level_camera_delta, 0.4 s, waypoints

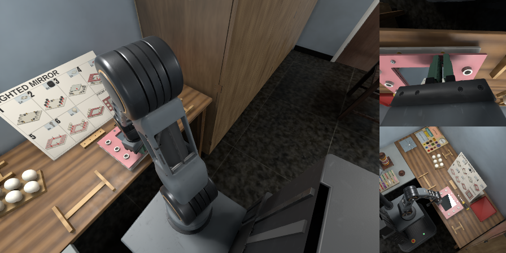R -202 622 355, 0 100 -1, -43 0 -90, 8. Base. Head -55 53. Camera 1454, 0 80 61, 100 0 0

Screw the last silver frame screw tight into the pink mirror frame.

R500500500500522500515 B500500500 E500500
